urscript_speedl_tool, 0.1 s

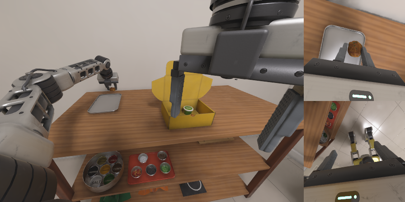R 93 101 130, 0 100 0, 81 0 -58, 110. L -270 245 683, -8 84 54, 99 0 15, 40. Base. Head 36 27. Camera 332, 0 45 89, 100 0 0

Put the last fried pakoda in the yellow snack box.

speedl(in_tool([0.000, 0.000, 0.000, 0.00, 0.00, 0.00]), a=5) # right
rq_move(0) # right
speedl(in_tool([-0.115, 0.159, -0.125, 0.00, -0.11, -0.01]), a=5) # left
rq_move(163) # left
set_base([0.000, 0.000, 0.00])
set_head([0.00, 0.00])
